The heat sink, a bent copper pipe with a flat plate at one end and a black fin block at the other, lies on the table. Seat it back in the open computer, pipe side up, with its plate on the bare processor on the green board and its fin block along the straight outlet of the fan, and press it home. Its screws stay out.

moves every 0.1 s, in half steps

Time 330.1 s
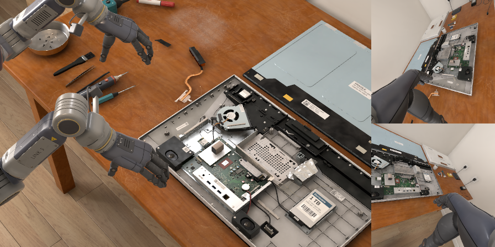C549 R464780456500600500600500493096t515488623i521606624m504606625r487607622l472604602e384784453 L452776545500600500400500507096t515512623i521394624m504394625r487393622l472396602e372777566

R498498498 L498498498
Lm500502500
Li498500500m500519499r500511501l500502501
Li496500500m500544485r500542494l502524507
Li495500500m502556462r502564467l506554496
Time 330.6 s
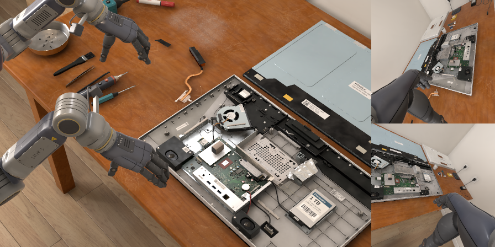C549 R464780456500600500600500493096t515488623i521606624m504606625r487607622l472604602e384784453 L452776545500600500400500507087t515512623i518395624m504426618r487421620l473410608e372777566

Lm502542456r503552448l507562468
Li498500500m502519468r502524453l504539454
hold
Lm500501493l500499483
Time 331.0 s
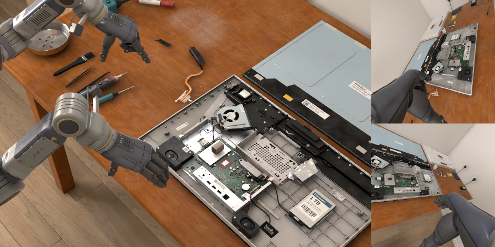C549 R464780456500600500600500493096t515488623i521606624m504606625r487607622l472604602e384784453 L452776545500600500400500507072t515512623i516395624m506456579r490460568l478461564e372777566

Lm500500495r500500498
R498504498 L498504498r500500498
R498518498e500518500 L498516498l501500499e500518500
R498534498e500536500 L498532498l501500499e500536500
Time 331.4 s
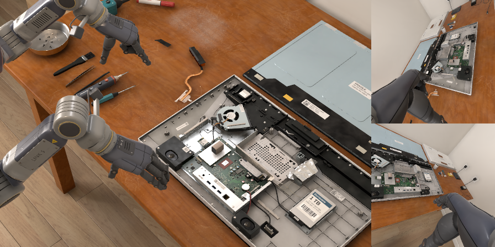C549 R464783455500600500600500493096t515488623i521606624m504606625r487607622l472604602e384786453 L452779545500600500400500507072t515512623i516394624m506456574r490460566l479461560e371778566

R498546498e498546498 L498544498e498546498
R498548498e496546496 L498548498e496548494
R498542498e498542498 L498542498e498544496
R498536498e500538500 L498536498e500538500
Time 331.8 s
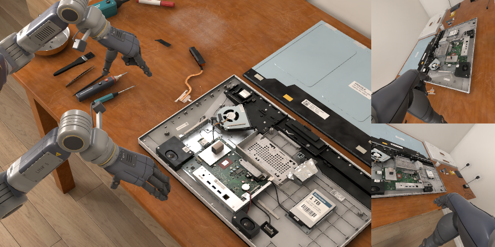C549 R464794455500600500600500493096t515488623i521606624m504606625r487607622l472604602e383796452 L452790545500600500400500507072t515512623i516394624m506456574r490460566l479461560e371788565

R498532498e502536502 L498532498e502536502
R498534498e502536502 L498534498e502536502
R498528498e504532504 L498528498e504532504
R498514500e504520506 L498514498e504518506
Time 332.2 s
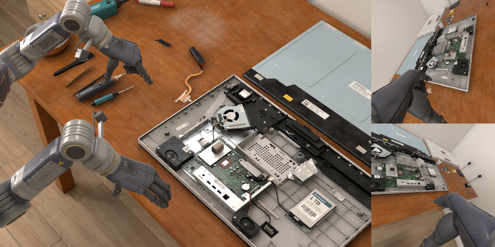C549 R464800455500600500600500493096t515488623i521606624m504606625r487607622l472604602e384804453 L452796545500600500400500507072t515512623i516394624m506456574r490460566l479461560e371796566

hold
hold
hold
hold
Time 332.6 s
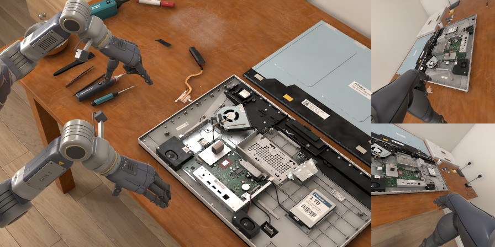C549 R464800456500600500600500493096t515488623i521606624m504606625r487607622l472604602e384804453 L452797545500600500400500507072t515512623i516394624m506456574r490460566l479461560e372797566

L508502514500496500500t500498501i500502501
L522506530500492500500t500490501i500510501
L535510546500488500500t500488501i500511501
L543514555502486498500t500487501i500513499
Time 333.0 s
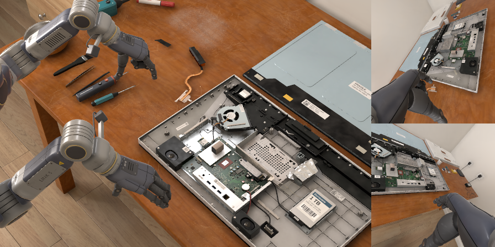C549 R464800456500600500600500493096t515488623i521606624m504606625r487607622l472604602e384804453 L458799553499600499400499500058t515504624i516405625m506456574r490460566l479461560e373796567

L551520563502484498500i499513490
L555522571500484500500i500515483e522490504
L555524573500484500500t500499497i501511484e524486506
L555528571502484498500t500495493i501509491e526492502
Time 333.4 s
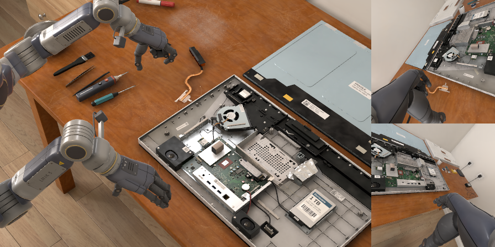C549 R464800456500600500600500493096t515488623i521606624m504606625r487607622l472604602e384804453 L470804568499600499401499488041t515496624i516423608m506456574r490460566l479461560e378794567

L555532571502484498500t500490486i501510498e530492500
L555532571502484498500t500489484i500505500
L553534569502484498500t501490487i501505500
L553538567502482498500t501490494i500503500
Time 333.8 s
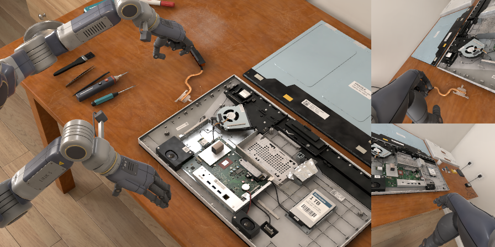C549 R464800456500600500600500493096t515488623i521606624m504606625r487607622l472604602e384804453 L483812584500600499403499476024t516483607i517430608m506456574r490460566l479461560e386792567

L553540567502484498500t501490498
L551544567502484498500t500496499i501506498m500500499r500500499l500500499
L549550563502484498500t500501500i500501500m501500500r501500500l500500499
L547550559502484498500t501498500m500500501l500501500
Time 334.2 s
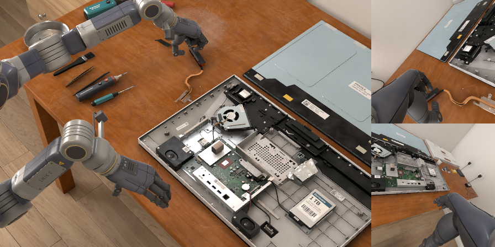C549 R464800456500600500600500493096t515488623i521606624m504606625r487607622l472604602e384804453 L494823599500600499406499465017t517477606i517434607m506457574r490460566l479461559e397789565

L539546549502486498500t500498499i500502499m500500501l501500500
L531542538502492498500t501489497i502510496m500500497r499500498l500500498
L520532526502496498500t500499500i500501500m500500499r499500500l500499500
L512522516i499496502m500500501l500500501
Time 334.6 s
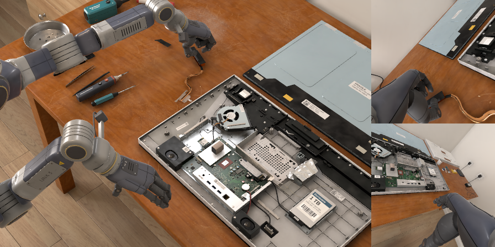C549 R464800456500600500600500493096t515488623i521606624m504606625r487607622l472604602e384804453 L500831606500600500408500460007t517470605i519440605m506457572r490460565l479461558e406786562

Lm500500502
L500500500
hold
hold
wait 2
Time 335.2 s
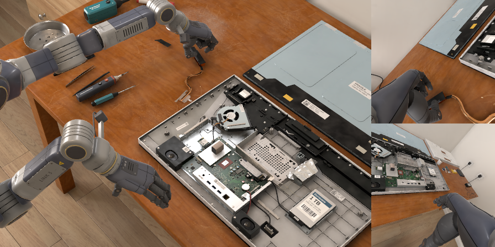C549 R464800456500600500600500493096t515488623i521606624m504606625r487607622l472604602e384804453 L501833608500600500409500459014t517474606i517433608m506457574r490460566l479461560e408786561

L496496496
L496494496
L496494496
hold
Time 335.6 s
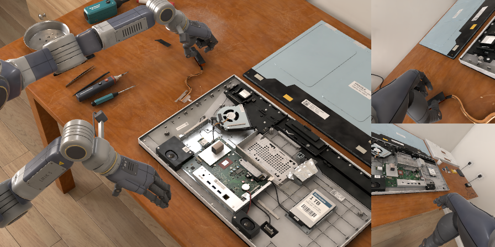C549 R464800456500600500600500493096t515488623i521606624m504606625r487607622l472604602e384804453 L501832607500600500409500459014t517474606i517433608m506457574r490460566l479461560e407786561

hold
hold
L498512498
L500528498
L500534498500498500500
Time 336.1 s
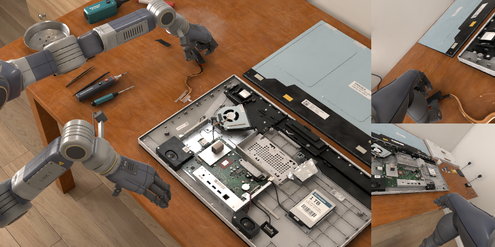C549 R464800456500600500600500493096t515488623i521606624m504606625r487607622l472604602e384804453 L501837607500600500409500459014t517474606i517433608m506457574r490460566l479461560e408787561

L498530500
L498520500500500500500
L498510498
L498504496
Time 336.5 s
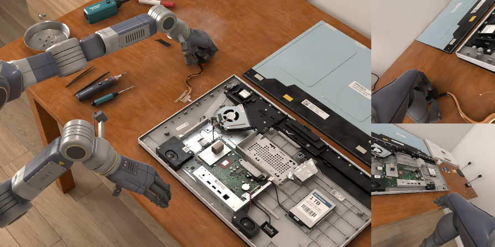C549 R464800456500600500600500493096t515488623i521606624m504606625r487607622l472604602e384804453 L501841608500600500409500459014t517474606i517433608m506457574r490460566l479461560e409788559

hold
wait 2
Lt501495500i501505500
hold
Lt500496500i500505500
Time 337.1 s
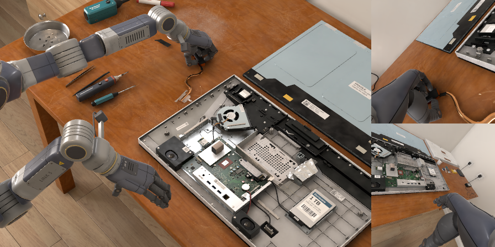C549 R464800456500600500600500493096t515488623i521606624m504606625r487607622l472604602e384804453 L501841607500600500409500459009t518471606i518436608m506457574r490460566l479461560e409788559

Lt500498500i501505500
L498496498t500498500i501505500
Lt500498500i501503500
Lt500498499i500503498m500500499l500500499
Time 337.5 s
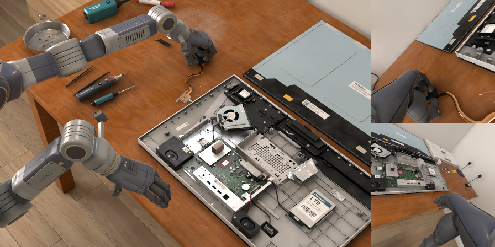C549 R464800456500600500600500493096t515488623i521606624m504606625r487607622l472604602e384804453 L501841607500600500409500459006t518469607i519440609m506457574r490460566l479461560e409788559

Lt500494496i501507495m500500497r500500497l500500497
Lt501491495i502510494l501500497
Lm500500497r500500497
Lt501489495i502512494m500500497r500500497l501499497
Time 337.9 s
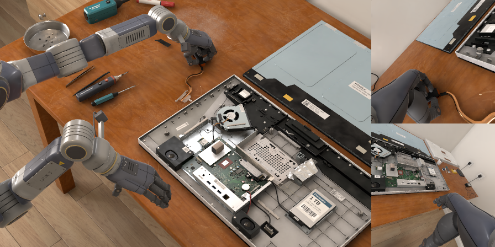C549 R464800456500600500600500493096t515488623i521606624m504606625r487607622l472604602e384804453 L501841607500600500409500459005t518468606i519440608m506457571r490460563l479461557e409788559

Lm500500497
Lm500500497r500500497
Lm500500497r500499497l500500498
hold
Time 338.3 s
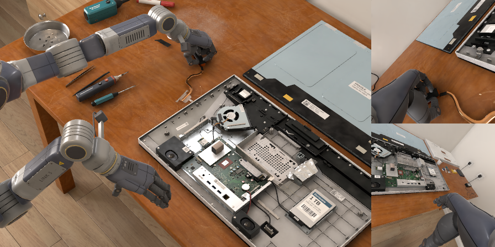C549 R464800456500600500600500493096t515488623i521606624m504606625r487607622l472604602e384804453 L501841607500600500409500459005t518468607i519440608m506456567r490460560l479460554e409788559

L498492498m500500497r500499497l500500498
L498484498e500490506
L498470498e496486510
L496456496m500499498r500499499l500499499
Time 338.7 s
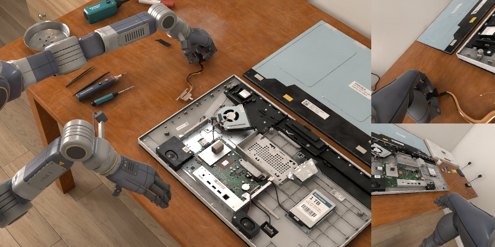C549 R464800456500600500600500493096t515488623i521606624m504606625r487607622l472604602e384804453 L501838608500600500409500459005t518468607i519440608m507456565r490459557l479460552e408787561

L498442494
L500432492
L504434486m500499499r499499499l500499499
L506450482
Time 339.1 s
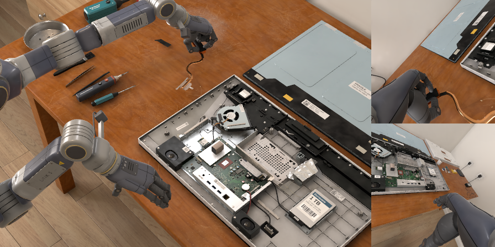C549 R464800456500600500600500493096t515488623i521606624m504606625r487607622l472604602e384804453 L501827607500600500409500459005t518468607i519440608m506455563r490458557l478459551e407783563

L506468486
L502486492
L498494496
hold
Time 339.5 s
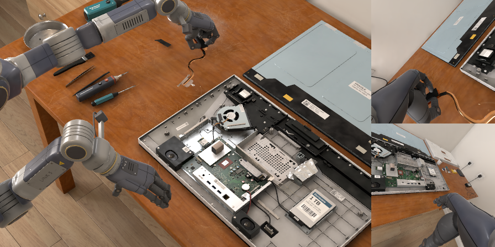C549 R464800456500600500600500493096t515488623i521606624m504606625r487607622l472604602e384804453 L503822604500600500409500459005t518468607i519440609m506455562r489458556l478458551e408782563

hold
L506492482500502500500
L516488464500504500500
L525488446500508502500
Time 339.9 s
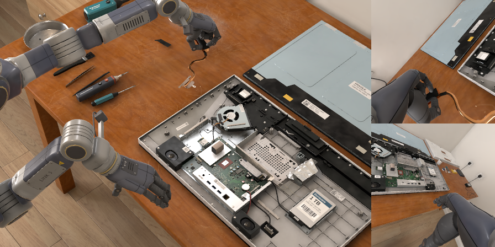C549 R464800456500600500600500493096t515488623i521606624m504606625r487607622l472604602e384804453 L504821601500600500408500460005t518468607i519440609m506455562r489458556l478458551e409782562

L529490434500508502500
L537492419500508500500e522498486
L543496409500510500500e528496482
L545496403500510502500
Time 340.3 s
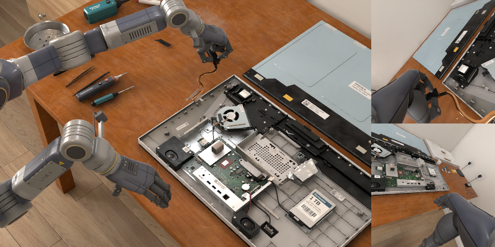C549 R464800456500600500600500493096t515488623i521606624m504606625r487607622l472604602e384804453 L513820584499600500406499467005t518468607i519440608m506455562r489458556l478458551e413782559

L545498403498510502500
L547496405498508500500
L545496405500508500500
L545496405500510500500
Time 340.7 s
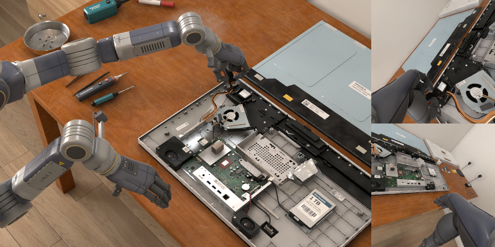C549 R464800456500600500600500493096t515488623i521606624m504606625r487607622l472604602e384804453 L523820563498600500404498473005t518468607i519440608m506455562r489458556l478458551e422781552

L545498405500510500500
L543498411500508500500e543482455
L537500421500508500500e539480457
L527508438500506500500
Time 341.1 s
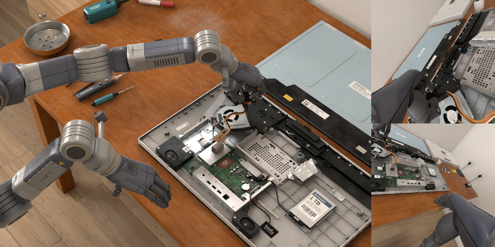C549 R464800456500600500600500493096t515488623i521606624m504606625r487607622l472604602e384804453 L533820544497600500402497480005t518468607i519440608m506455562r489458556l478458551e431778543

L519514452
L512518470
L504516484
L500508494
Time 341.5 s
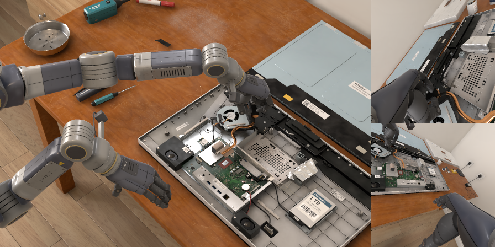C549 R464800456500600500600500493096t515488623i521606624m504606625r487607622l472604602e384804453 L537824537497600499402497481005t518468607i519440608m506455562r489458556l478458551e434779537

hold
hold
L496496498
hold
hold
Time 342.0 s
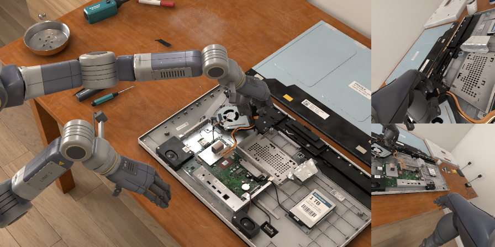C549 R464800456500600500600500493096t515488623i521606624m504606625r487607622l472604602e384804453 L537825537497600499402497481005t518468607i519440608m506455562r489458556l478458551e434779537

L496504498
L496508498502500500500
L498510498504502498500
L498512498
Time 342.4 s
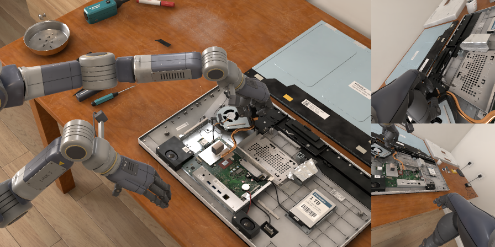C549 R464800456500600500600500493096t515488623i521606624m504606625r487607622l472604602e384804453 L537826537498600501402498482005t518468607i519440608m506455562r489458556l478458551e433780537

L496512498504500498500
L496510498
L496508498
L496508498
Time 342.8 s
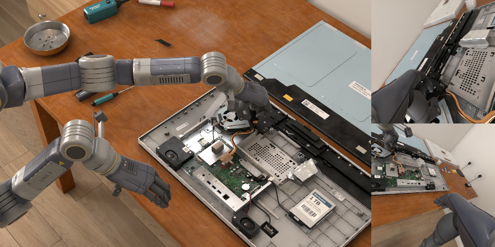C549 R464800456500600500600500493096t515488623i521606624m504606625r487607622l472604602e384804453 L537830537499600502402499482005t518468607i519440608m506455562r489458556l478458551e433782537

L498508498502498498500
L498508498
L496506498506498496500
L494504498510498494500
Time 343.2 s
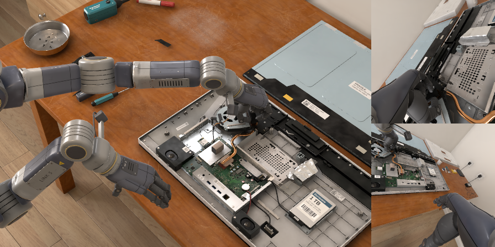C549 R464800456500600500600500493096t515488623i521606624m504606625r487607622l472604602e384804453 L537832537500600504402501480005t518468607i519440608m506455562r489458556l478458551e432784538

L494502498508500496500
L496498498
hold
hold
Lt501495498i501506497
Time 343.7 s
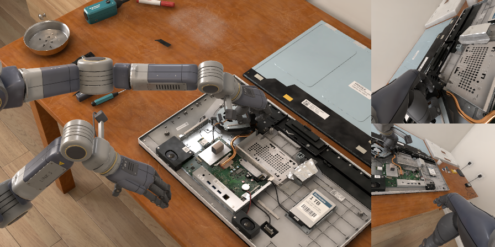C549 R464800456500600500600500493096t515488623i521606624m504606625r487607622l472604602e384804453 L536832537502600508402504480005t518468607i519440609m506455562r489458556l478458551e431785538

Lt501500500i500501500
Lt500502500i500499500
Lt500503500i500497500
Lt500505501i500496499
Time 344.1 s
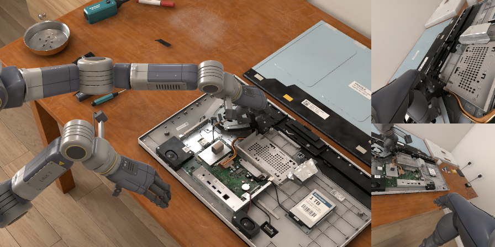C549 R464800456500600500600500493096t515488623i521606624m504606625r487607622l472604602e384804453 L536832537502600508402504480007t519469606i519439609m506455562r489458556l478458551e431785538

Lt500504501
Lt500504500
hold
L498494498
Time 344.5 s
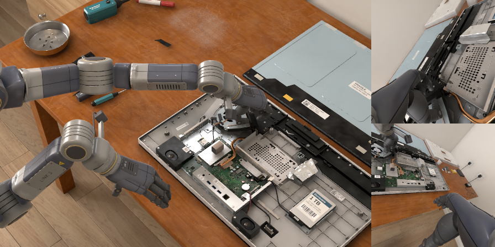C549 R464800456500600500600500493096t515488623i521606624m504606625r487607622l472604602e384804453 L536832537502600508402504480012t519472606i519436608m506455562r489458556l478458551e431784538

L498480498
L494462490t499500500i499499500m500501502r500501501l500501501
L484452480t499498500m500501505r501503503
L471456458498500500500m500501506r500502506l501502505e490496518
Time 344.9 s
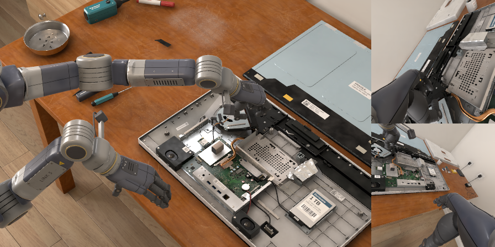C549 R464800456500600500600500493096t515488623i521606624m504606625r487607622l472604602e384804453 L534824534502600508402504480012t518473606i518435608m506456566r490460558l478459552e431783540

L457474433494500502500m500500506r500501505l501501503e486508516
L447488415494498502500m500500506l501501506e486520508
L441494407494498502500m500500505r500500502e488524502
L445496413494500502500r500500502l501501504e492520498
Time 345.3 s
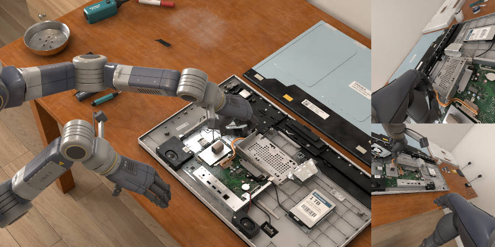C549 R464800456500600500600500493096t515488623i521606624m504606625r487607622l472604602e384804453 L524822518502600504402502479011t518472606i518435608m506456572r490460562l479460557e427787543

L451498425494500504500m500500502r500500502l500500502
L461498439r500500502l500500501
L471498454496500502500r500500502
L480498470
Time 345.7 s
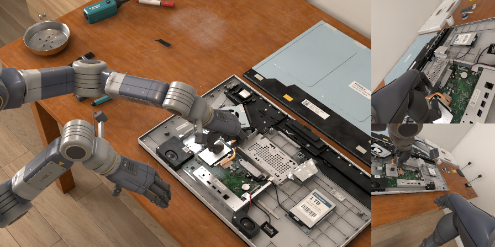C549 R464800456500600500600500493096t515488623i521606624m504606625r487607622l472604602e384804453 L515822504500600500402500479011t518472606i518435608m506456574r490460565l478461559e426790542

L490498486
hold
hold
hold
Lt513493503i499492503m499501506r500500502
